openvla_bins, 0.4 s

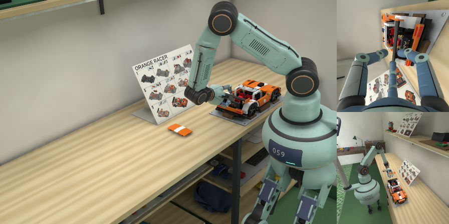R 272 -77 1876, 63 -1 78, -52 74 43, 26, tips 0 -21 147, 18 10 147, -18 10 146. Base. Camera 928, -5 -89 -45

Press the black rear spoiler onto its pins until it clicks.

137 113 142 145 127 233 217 128 97 128 156 143 128 100 144 128 128 128 128
